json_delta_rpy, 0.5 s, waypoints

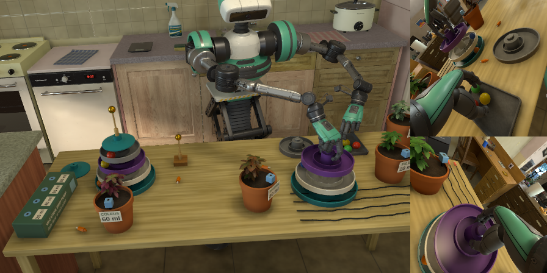R 647 114 154, -1 -1 -100, 93 36 -1, 40, tips 16 18 124, 25 72 125, 7 74 125, -10 43 56, -22 42 51. L 421 356 65, 0 -1 -100, -65 76 0, 54, tips 15 -12 124, 24 -82 125, 6 -82 125, -10 -40 66, -21 -39 59. Base. Camera 1609 -597 918, -83 21 -51, 27 96 -5

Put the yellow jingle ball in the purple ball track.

{"right": {"position": {"x": 0.2, "y": -0.3, "z": -0.2}, "rotation": {"roll": -0.1, "pitch": 0.0, "yaw": -0.1}, "grip": 0.26, "thumb": {"thumb_x": 4.3, "thumb_y": 41.0, "thumb_z": -15.0}, "index": {"index_x": -2.8, "index_y": -20.7, "index_z": -6.0}, "middle": {"middle_x": -1.0, "middle_y": -20.1, "middle_z": -7.1}, "ring": {"ring_x": -0.3, "ring_y": -0.6, "ring_z": 0.2}, "little": {"little_x": 0.4, "little_y": -0.2, "little_z": 0.2}}, "left": {"position": {"x": 8.4, "y": 4.6, "z": 0.3}, "rotation": {"roll": 0.5, "pitch": -0.5, "yaw": -29.8}, "thumb": {"thumb_x": 0.1, "thumb_y": 0.3, "thumb_z": 0.0}, "middle": {"middle_x": 0.0, "middle_y": -0.1, "middle_z": 0.0}, "ring": {"ring_x": -0.1, "ring_y": -0.5, "ring_z": -0.6}, "little": {"little_x": 0.3, "little_y": 0.0, "little_z": 0.0}}, "base": {"forward": 0.1, "left": 0.2, "turn_left": 0.0}}
